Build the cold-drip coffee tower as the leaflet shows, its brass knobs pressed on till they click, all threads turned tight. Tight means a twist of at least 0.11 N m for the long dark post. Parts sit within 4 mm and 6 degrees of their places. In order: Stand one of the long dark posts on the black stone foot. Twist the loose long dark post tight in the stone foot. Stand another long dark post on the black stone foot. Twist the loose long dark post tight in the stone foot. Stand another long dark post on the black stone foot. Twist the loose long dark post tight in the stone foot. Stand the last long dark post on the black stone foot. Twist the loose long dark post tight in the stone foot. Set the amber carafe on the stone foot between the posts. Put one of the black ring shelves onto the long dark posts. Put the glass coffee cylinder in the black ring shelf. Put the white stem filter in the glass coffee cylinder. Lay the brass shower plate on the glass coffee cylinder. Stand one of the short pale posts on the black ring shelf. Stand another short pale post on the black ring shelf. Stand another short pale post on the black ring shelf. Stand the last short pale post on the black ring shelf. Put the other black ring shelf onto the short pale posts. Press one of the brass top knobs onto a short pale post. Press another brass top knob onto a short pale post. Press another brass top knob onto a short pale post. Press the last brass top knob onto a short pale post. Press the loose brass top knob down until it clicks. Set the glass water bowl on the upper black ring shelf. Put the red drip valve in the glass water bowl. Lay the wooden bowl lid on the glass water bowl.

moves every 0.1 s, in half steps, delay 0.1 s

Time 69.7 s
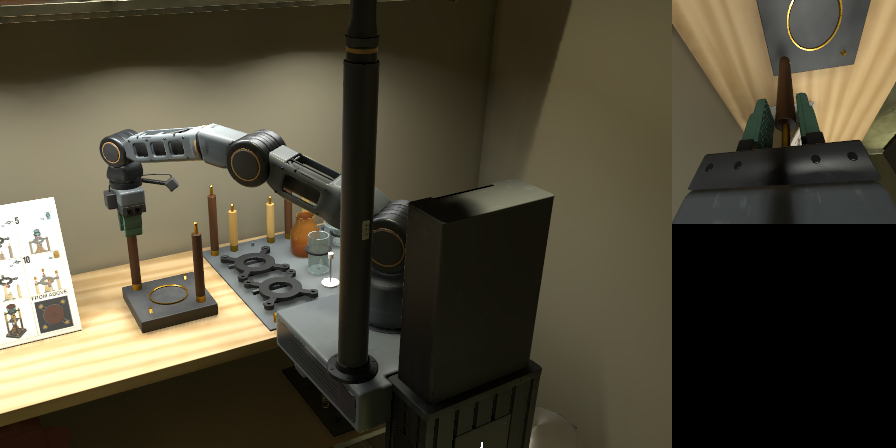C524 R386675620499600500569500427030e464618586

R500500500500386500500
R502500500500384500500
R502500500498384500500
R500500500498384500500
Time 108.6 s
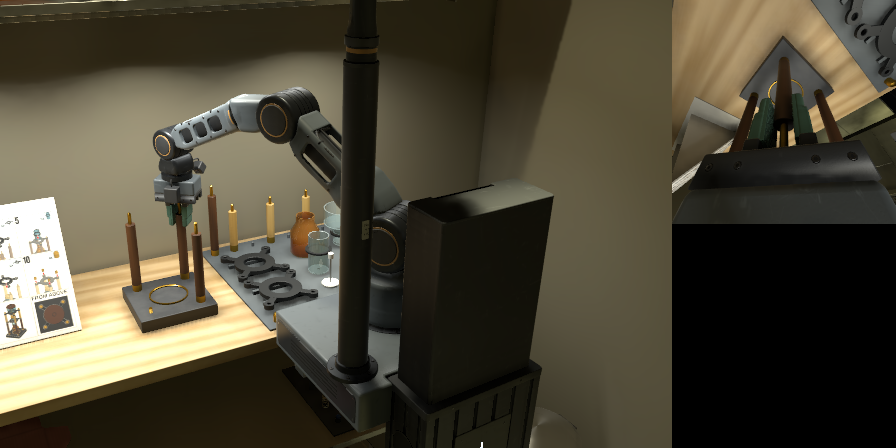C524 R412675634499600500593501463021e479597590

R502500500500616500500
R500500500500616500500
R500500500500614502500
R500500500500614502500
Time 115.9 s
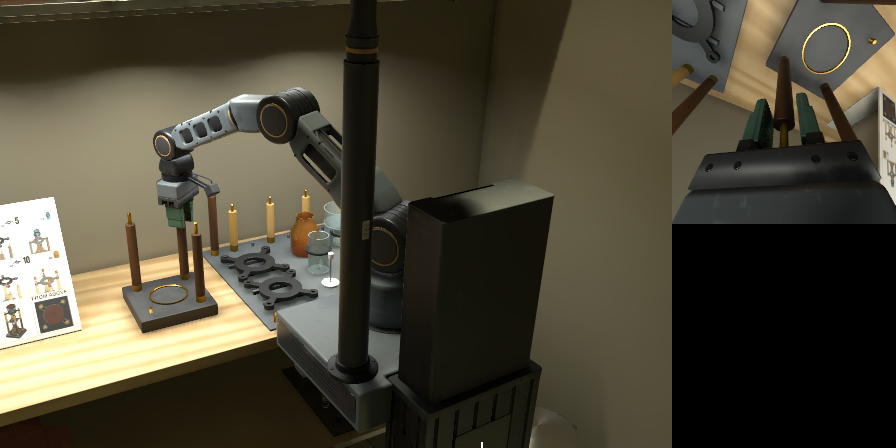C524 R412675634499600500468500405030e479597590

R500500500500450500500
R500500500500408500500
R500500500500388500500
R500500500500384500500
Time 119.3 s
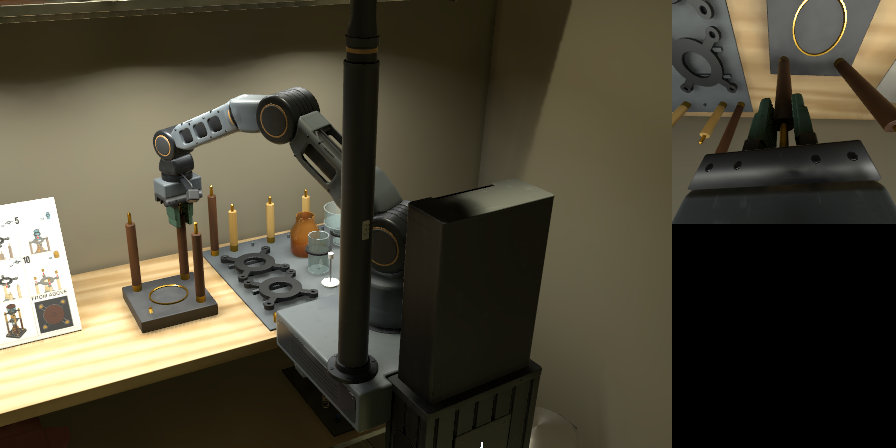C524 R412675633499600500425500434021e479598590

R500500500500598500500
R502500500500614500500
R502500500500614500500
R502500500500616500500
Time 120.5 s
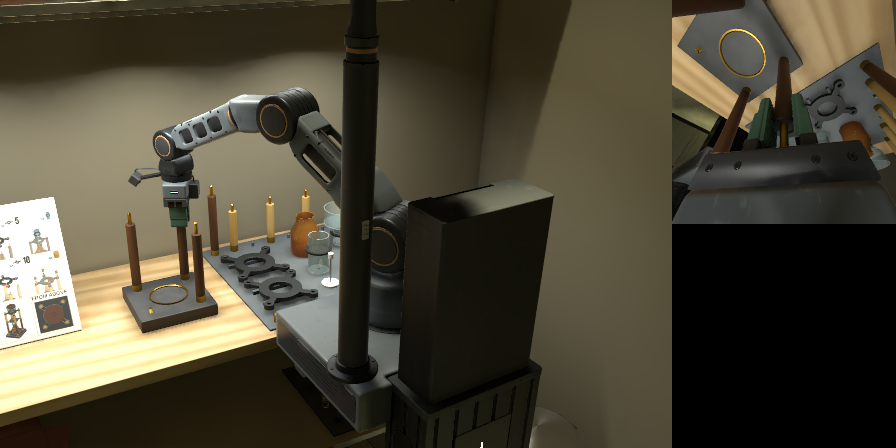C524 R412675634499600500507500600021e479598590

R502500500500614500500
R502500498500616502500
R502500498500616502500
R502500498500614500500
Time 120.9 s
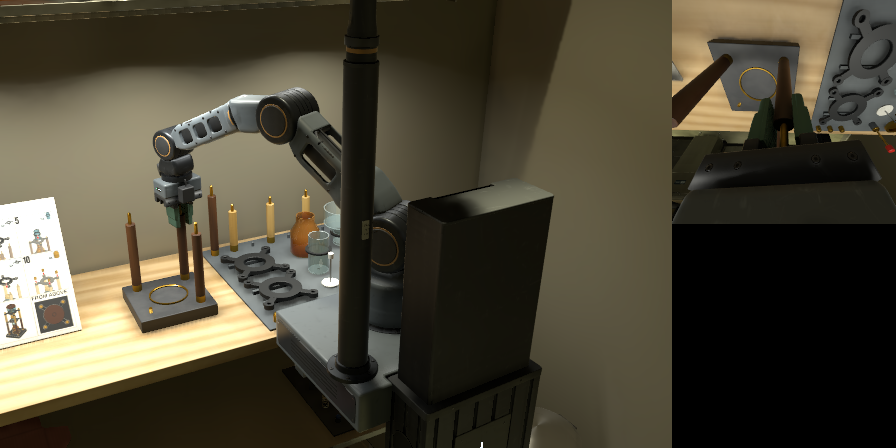C524 R412676634499600501587501548021e479597590

R502500498500614500500
R502500498500616502500
R502500498500616502500
R502500498500616502500
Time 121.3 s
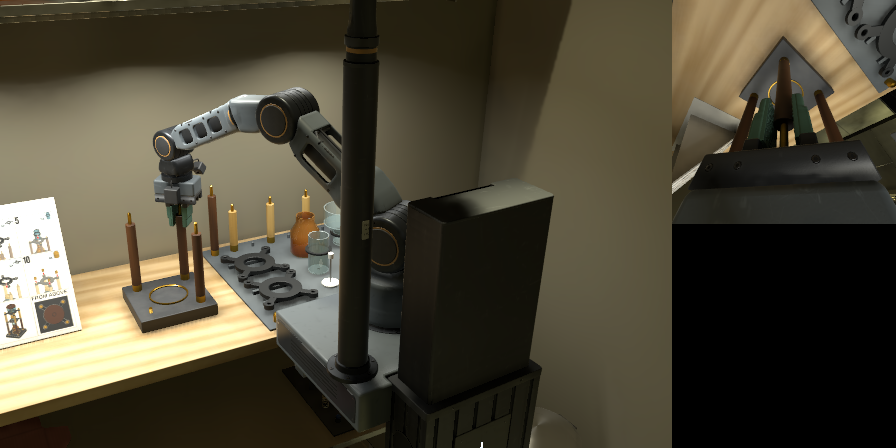C524 R412676634499600501596501474021e479597590

R500500500500616502500
R500500500500614502500
R500500500500614502500
R500500500500616502500
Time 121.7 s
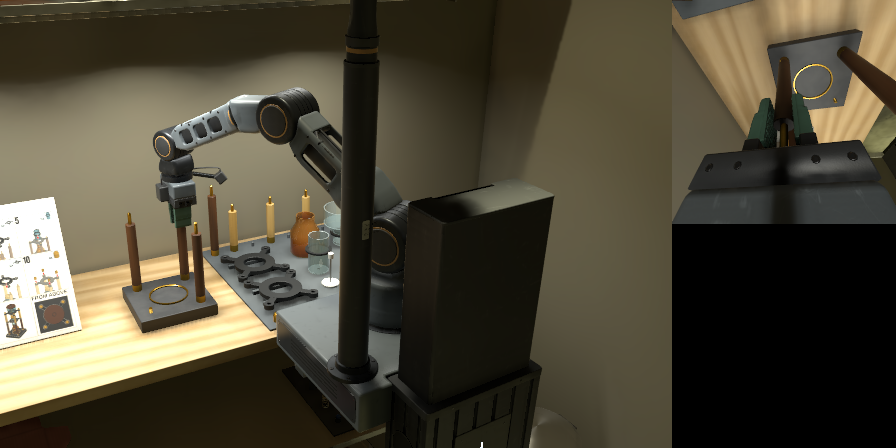C524 R412676634499600501541501409021e479598590

R500500500500608502510
R500500500500566502509
R500500500500522500500
hold
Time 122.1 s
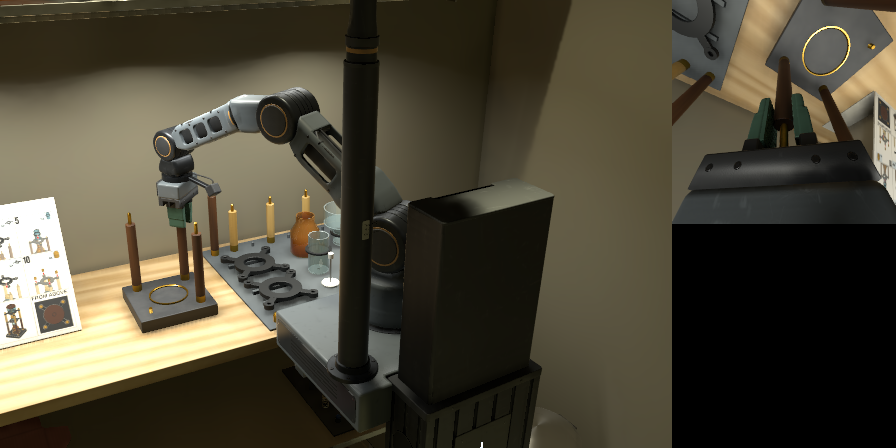C524 R412676634499600500470500405022e479598590

R500500500500492500500
R500500500500450500500
R500498500500406500500
R500500500500388500500
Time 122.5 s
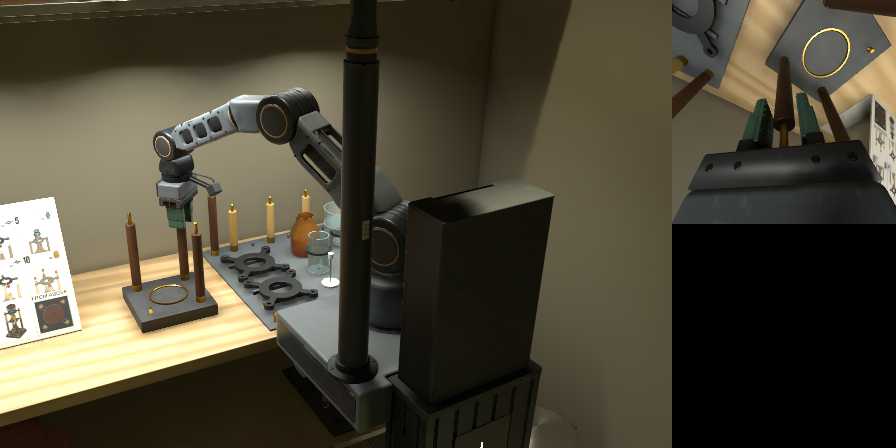C524 R412676634499600500484500401030e479598590

R500500500500386500500
R500500500500386500500
R500500500500384500500
R500500500500384500500
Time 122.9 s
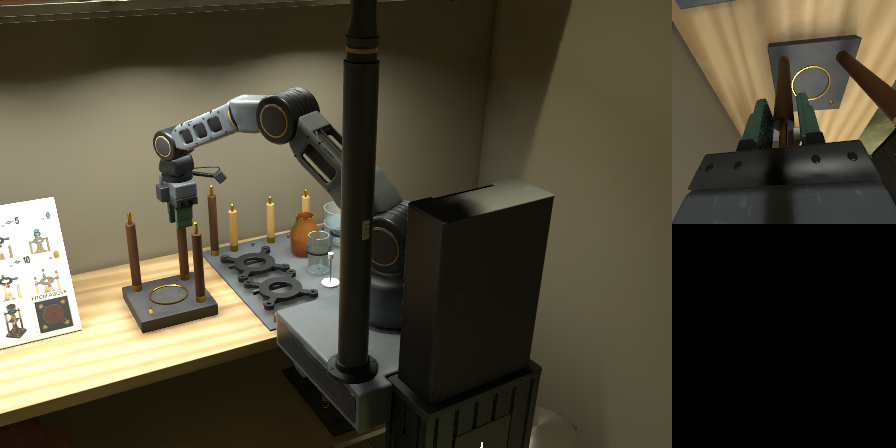C524 R412676634499600500565501424030e479598590

R500500500500384500500
R500500500500384500500
R502500500500386500500
R502500500500386500500
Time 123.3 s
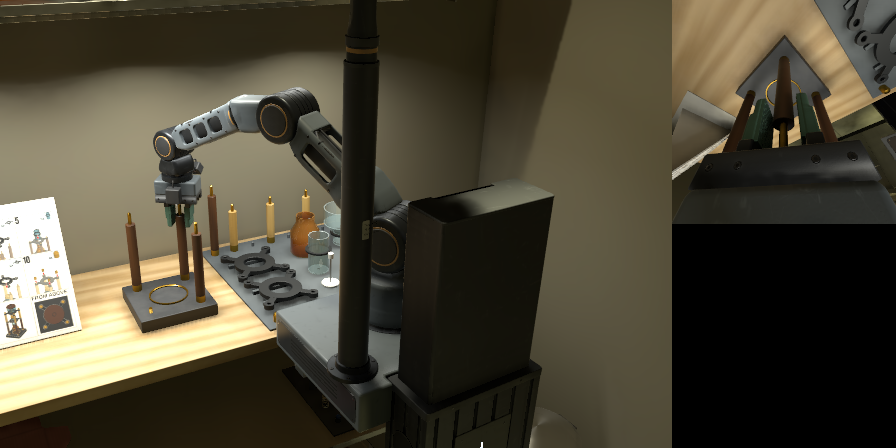C524 R412676633499600500599501514030e479597590

R500500500502384500500
R500500500502384500500
R500498500500384498500
R500498500500386498500
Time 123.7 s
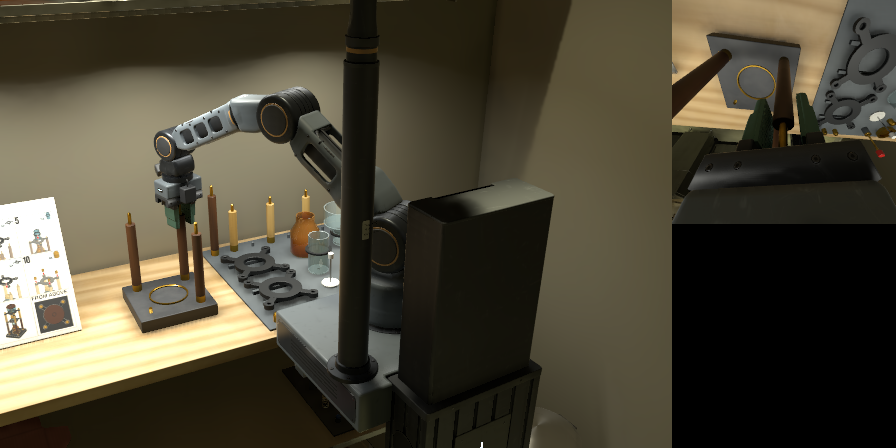C524 R412676633499600501552500586030e479597590

R500500500500386500500
R500500500500384500500
R500500500500384500500
R500500500500384500500
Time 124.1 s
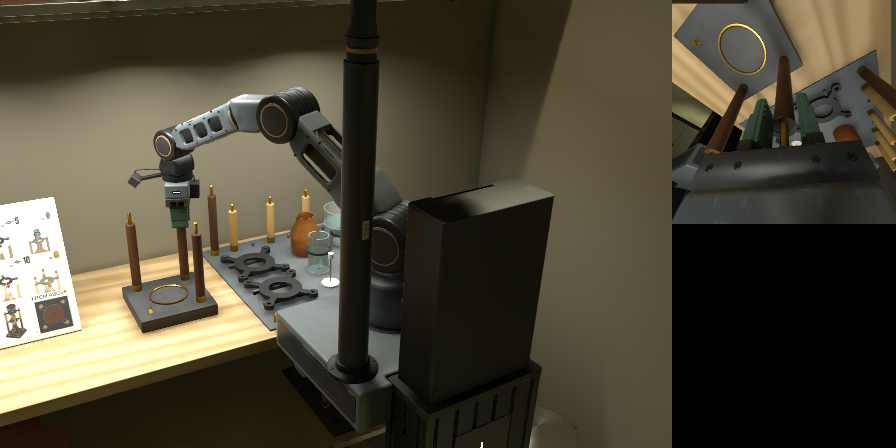C524 R412675634499600500466500594030e479598590

R500500500502386500500
R500500500502386500500
R500500500500384500500
R500500500500384498500
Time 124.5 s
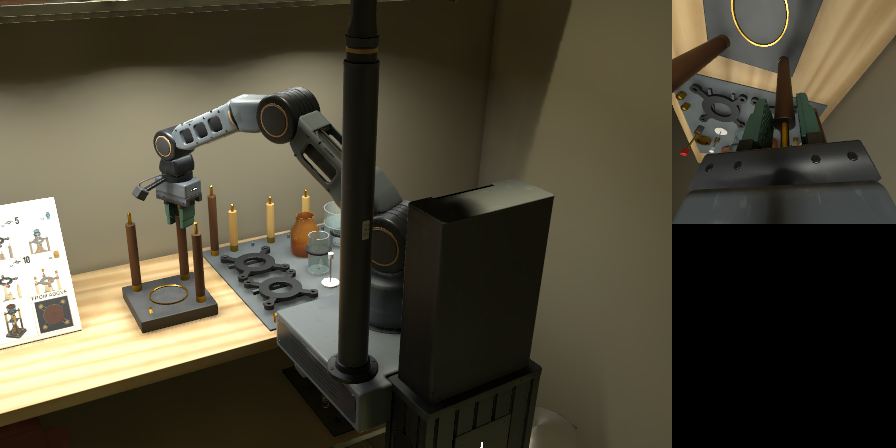C524 R412676633499600500410499544030e479597590

R502500500502386500500
R500500500500386500500
R500500500500392500484
R500500500500434500500
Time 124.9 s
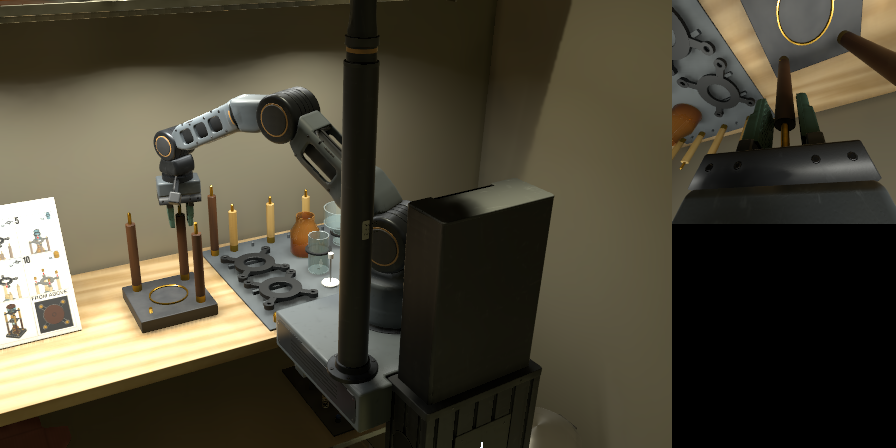C524 R412676633499600500414499449030e479598590

R500500500500478500500
hold
hold
hold
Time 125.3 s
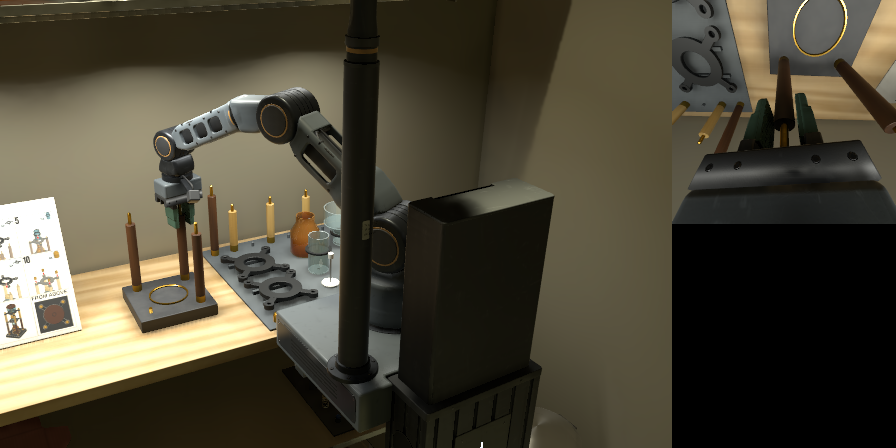C524 R412676633499600500425499434021e479598590

hold
hold
hold
R502500500500548500504
R502500500500598500500
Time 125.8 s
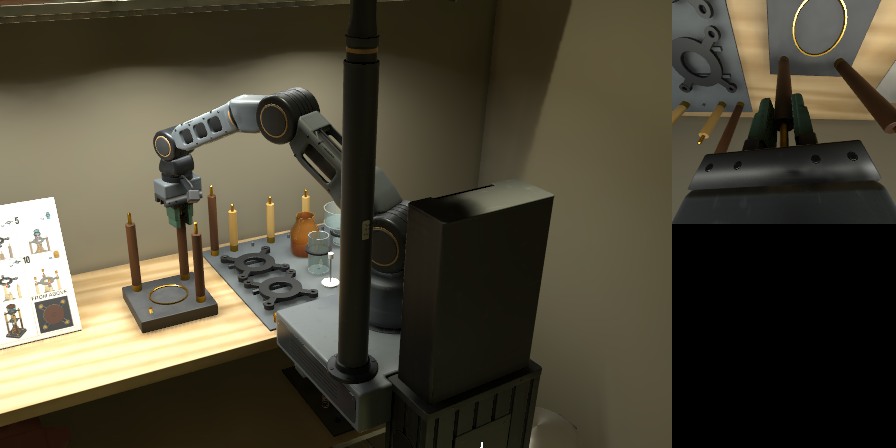C524 R412676633499600500416499446021e479597590

R500500500500612500500
R500500500500612500500
R502500500500614500500
R502500500500614500500
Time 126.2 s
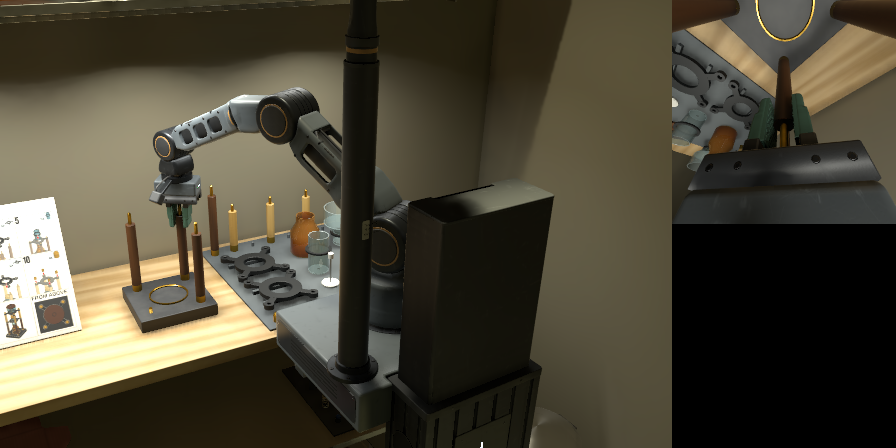C524 R412676633499600500402499518021e479598590

R502500500500614500500
R502500500500614502500
R502500500500614502500
R502500500500614502500
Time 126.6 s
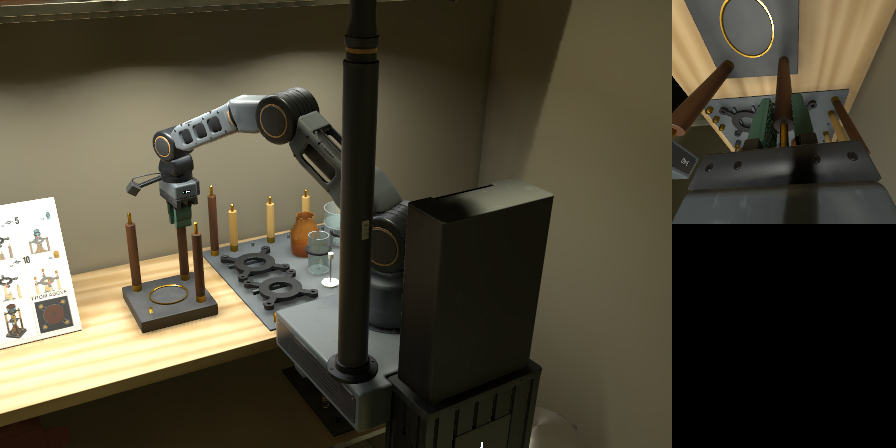C524 R412676633499600500461499592021e479598590

R502500500500614500500
R502500500500614500500
R502500500500614500500
R502500500500614502500
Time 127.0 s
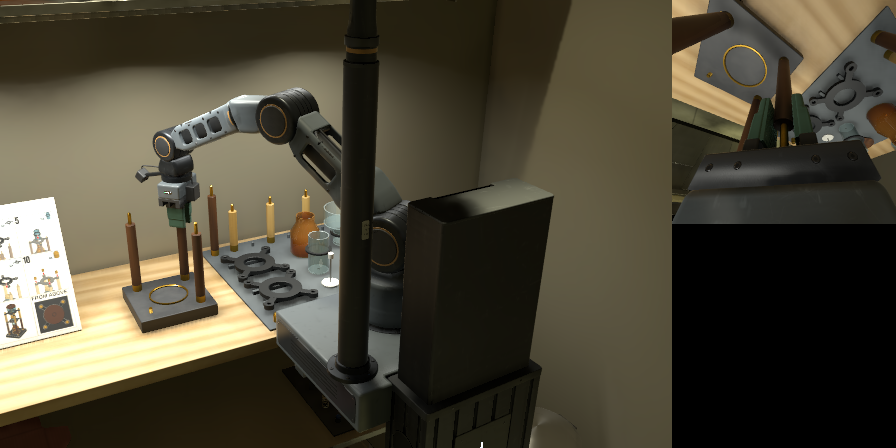C524 R412676634499600501545500589021e479598590

R502500498500612502500
R502500498500612500500
R502500498498614500500
R502500498498614502500
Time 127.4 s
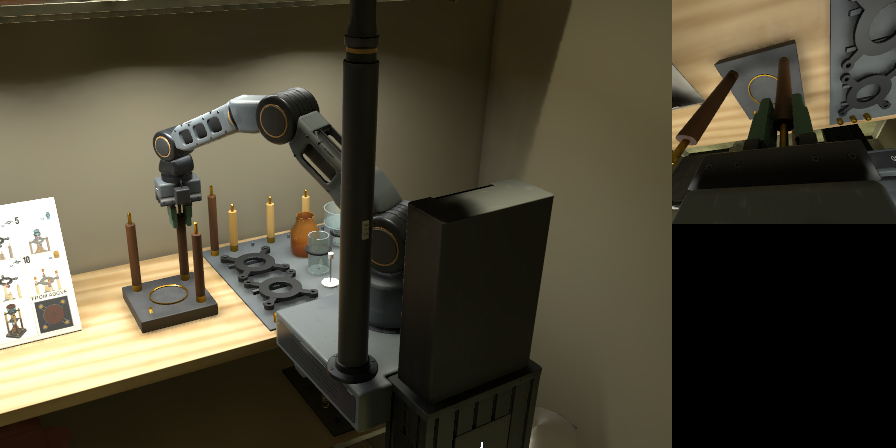C524 R412676634499600501597501523021e479598590

R502500498500614502500
R502500498500614500500
R502500498500614502500
R500500500500608502500
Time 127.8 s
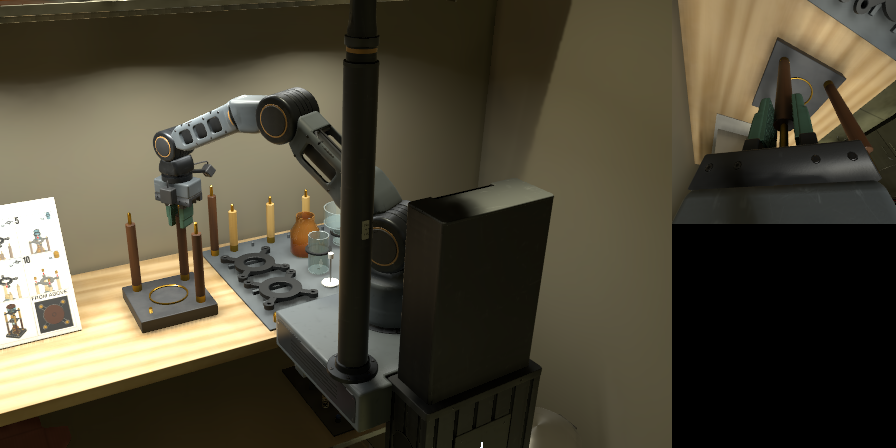C524 R412676634499600501586501449021e479598590

R500500500500582502500
R500498500500554502500
R500498500500542500500
R500498500500538500500
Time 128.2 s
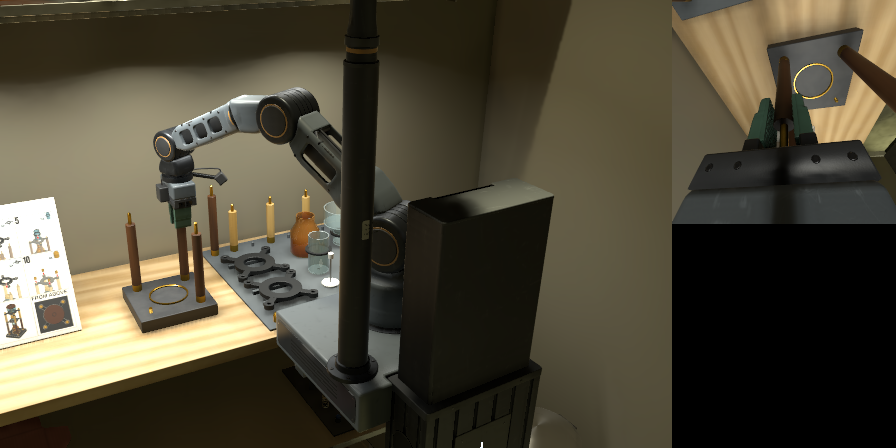C524 R412676634499600500542501409021e479598590

R500498500500524500500
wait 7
R500498500500500500523
hold
hold
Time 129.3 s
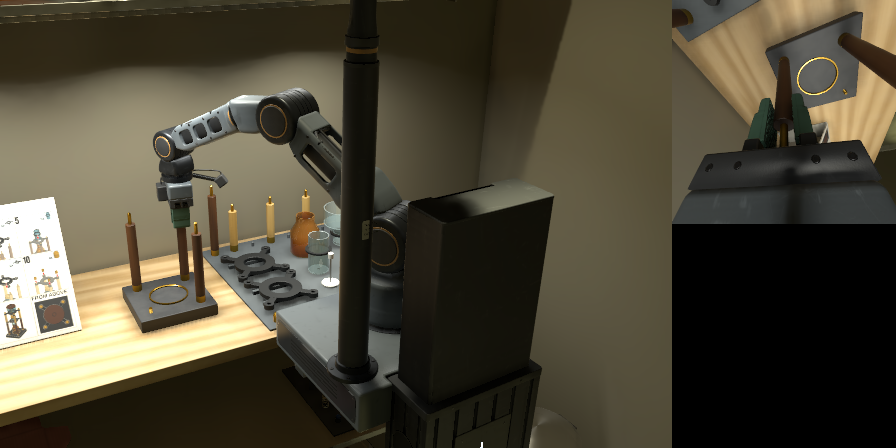C524 R412676634499600500533500406021e479598590

hold
hold
hold
hold
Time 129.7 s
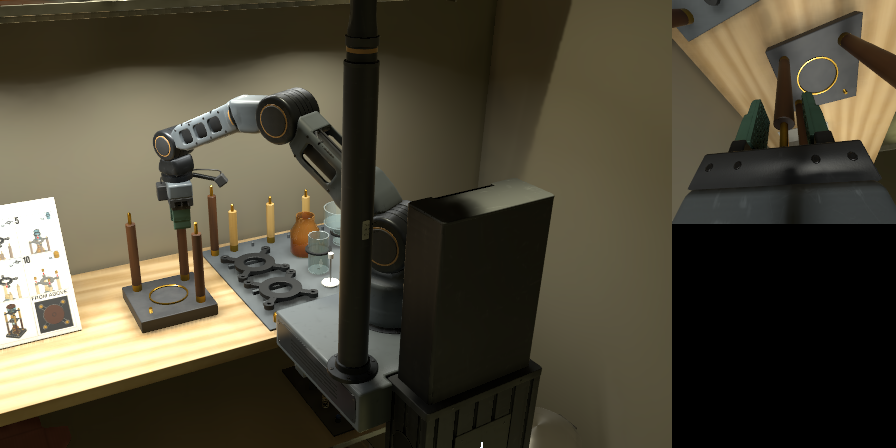C524 R412676634499600500533500406044e479598590

hold
R502484500
R502458500
R502444498
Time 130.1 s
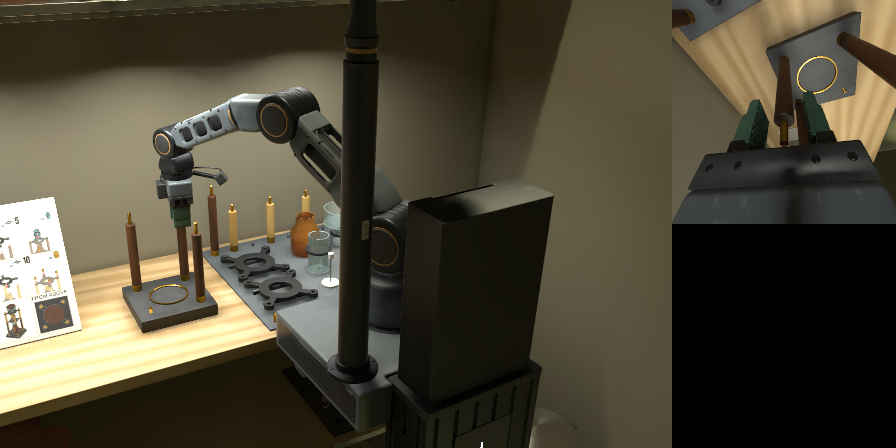C524 R412671634499600500533500406044e480596589

R500450498
R501460504500488500500
R504466515502470498500
R509472530503452494500
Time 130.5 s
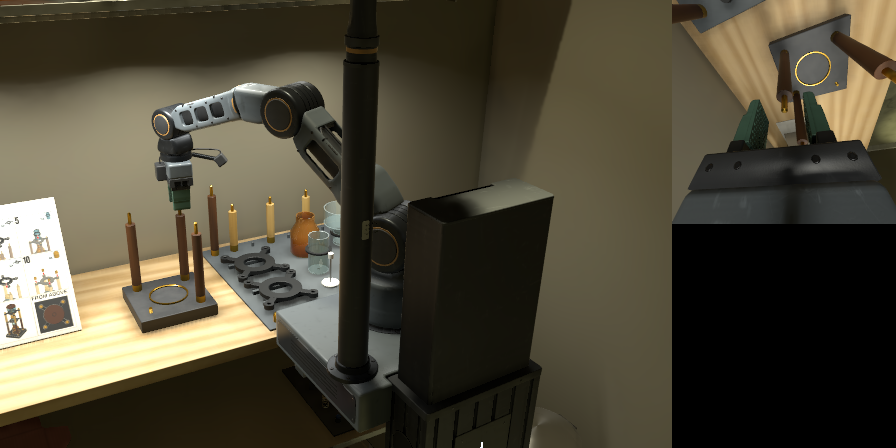C524 R413662635500600501543501410044e482594588

R514476549503436492500
R520480566505426495500
R522484575507424495500
R524492579507424495500
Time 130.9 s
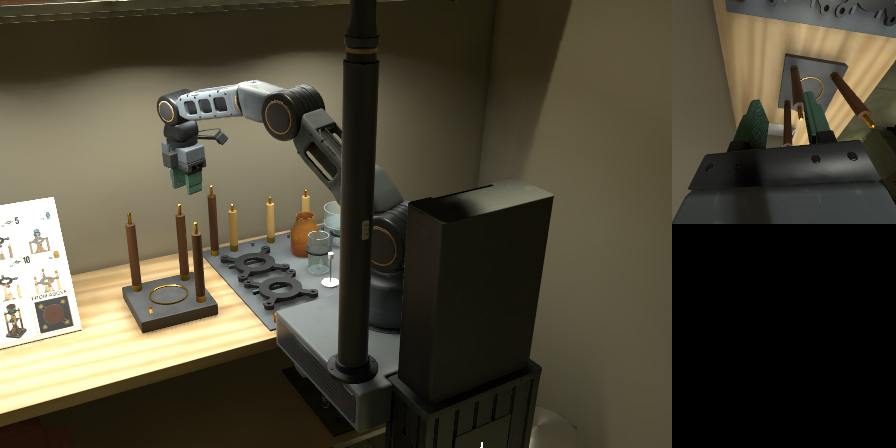C524 R416657646502600505579501439044e482597592

R520502578507422497500
R520512576509422497500
R521520572509422497500
R517528568508424499500
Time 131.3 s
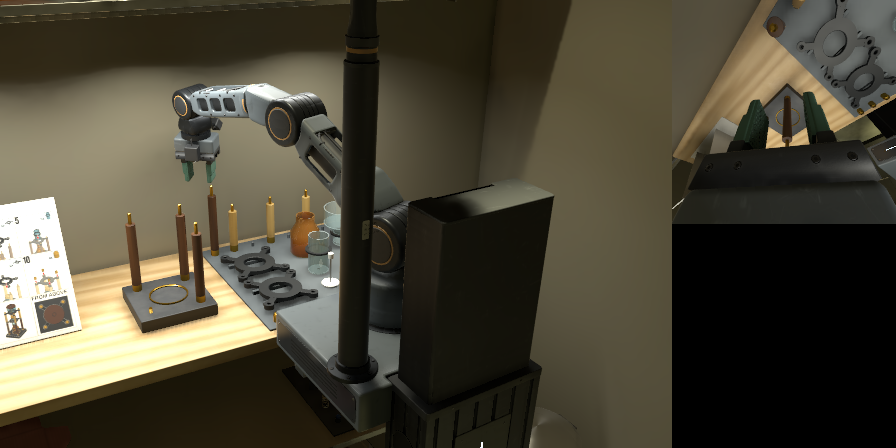C524 R420658663500599512600501493044e483602599

R516534565508426501500
R513532555508436501500
R510526540506452503500
R505518521504470503500
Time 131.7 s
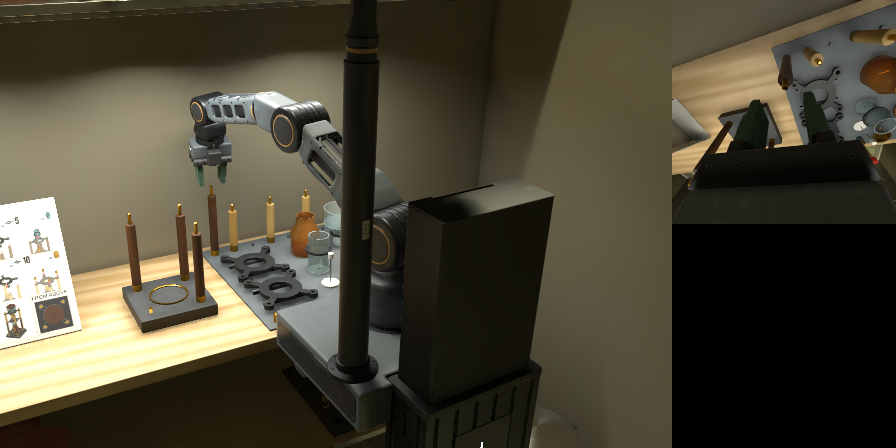C524 R424666677491598516588501547044e485609607

R503508509502488500500
hold
hold
hold
R496522501
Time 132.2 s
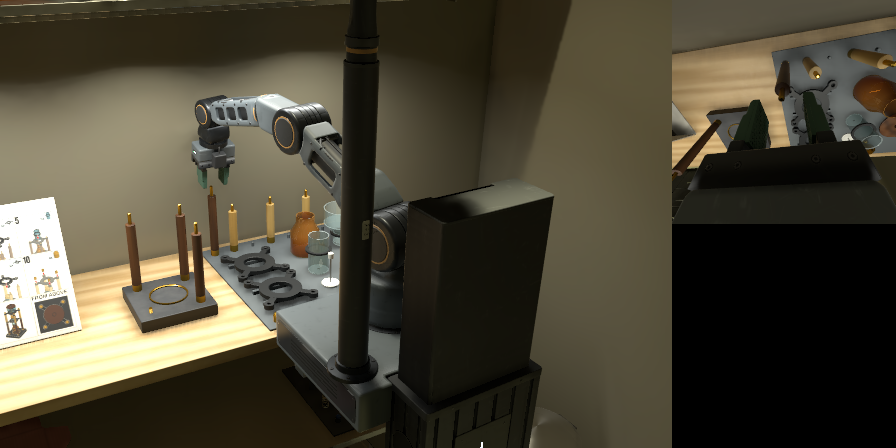C524 R424667678490598516586500552044e485609608

R493546505498500500500
R492562509
R492562511
R495548507
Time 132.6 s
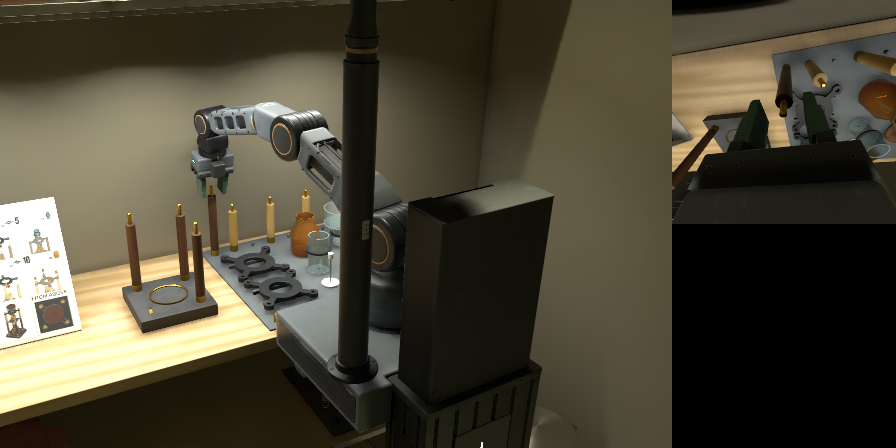C524 R422678680490598515586501552044e483617610

R497532504500500500460
R500516502500500500460
R500506502500500500460
hold
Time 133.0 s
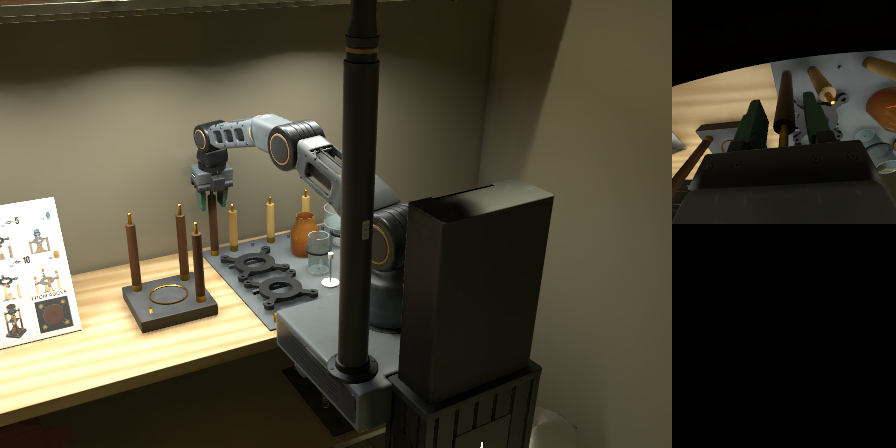C524 R422684681490598515586501552044e482620611

R500498500500500500460
R500498498500500500466
hold
R500500500
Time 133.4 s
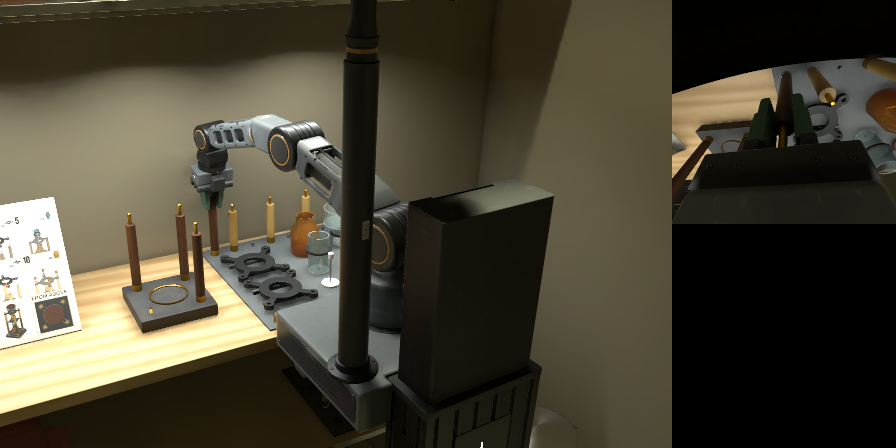C524 R422684681490598515586501552021e482620611

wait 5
R500502500
hold
hold
R500476500
R500448500
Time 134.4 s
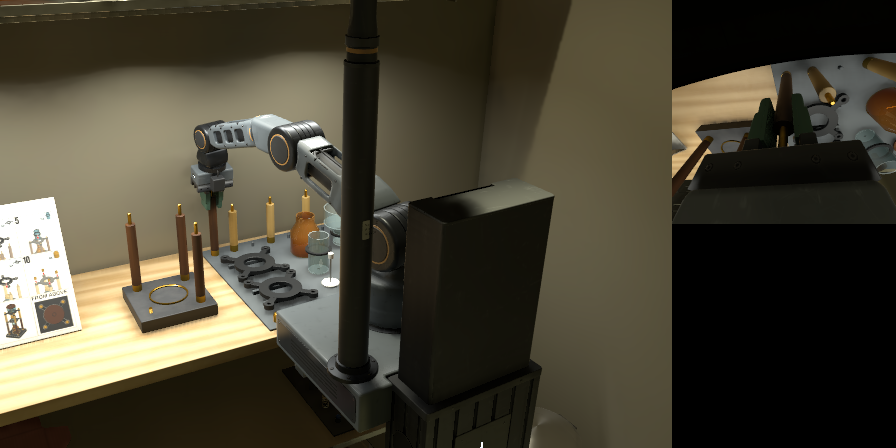C524 R422683681490598515586501552021e482619611

R500426500
R500422498
R501438494500498500500
R501458484500494500500
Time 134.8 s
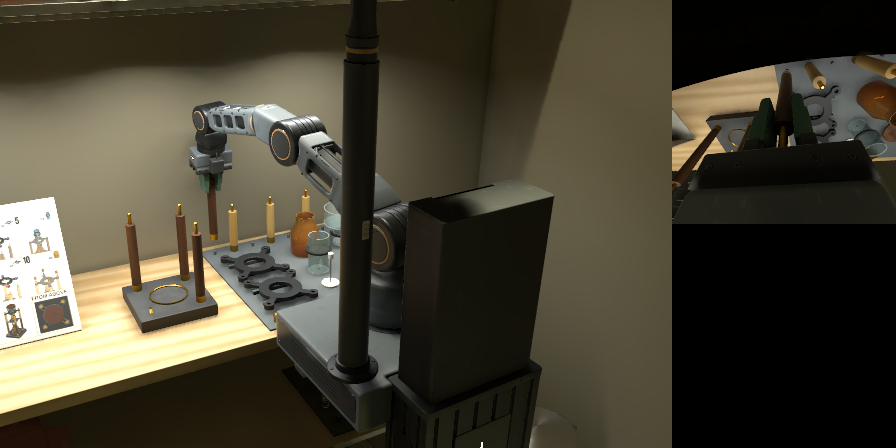C524 R422670680490598515586501552021e483616610

R501470454500486500500
R503474421500480500500
R505480395500476500500
R504488385500476500500
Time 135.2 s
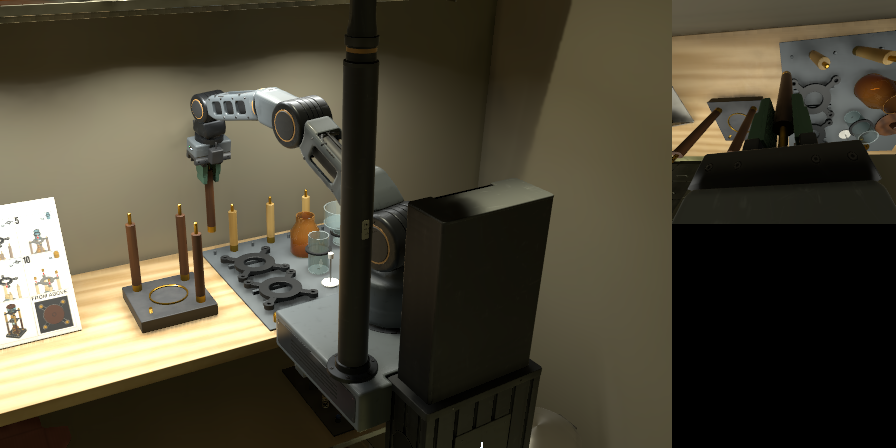C524 R422661668488598514579501562021e488597599

R503494383500476498500
R503496383498476498500
R497502382498474498500
R486506384498474500500
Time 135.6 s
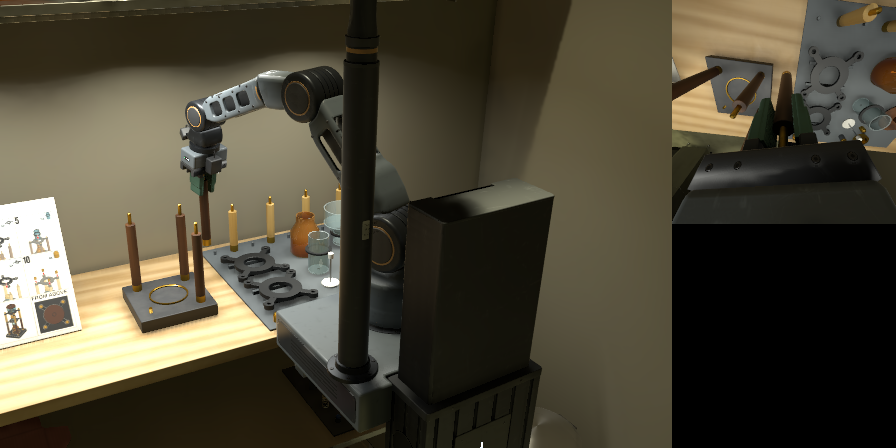C524 R423660642486598512566500575021e493583584

R474512386500474500500
R463518391500474500500
R452524397498474500500
R443528404498474500500
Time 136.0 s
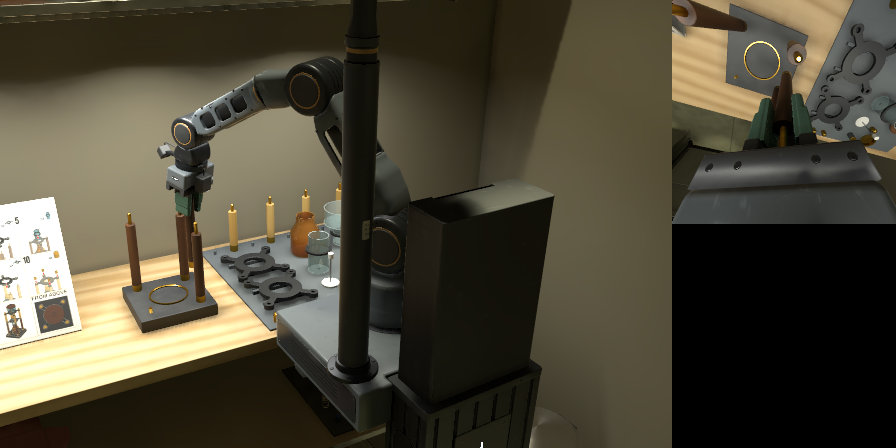C524 R417663616484598509549500587021e492580575

R435532414500474500500
R433532424500478500500
R446526445500484500500
R463518464500488500500
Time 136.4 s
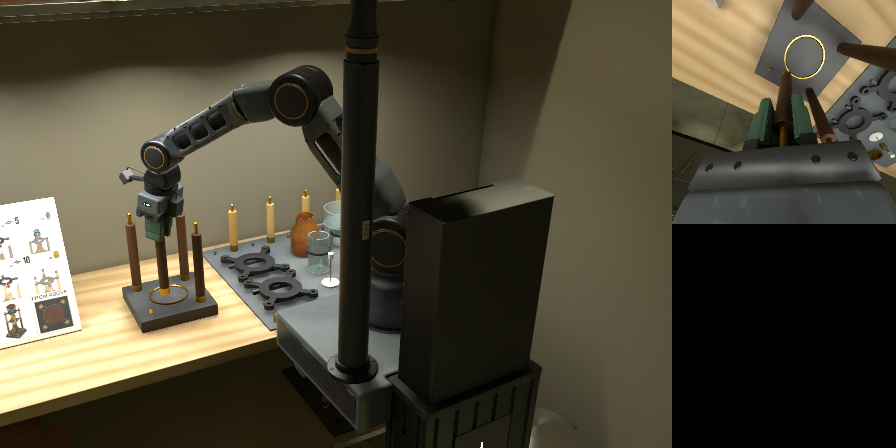C524 R404670599483598507534499594021e485584571

R481508483
hold
hold
hold
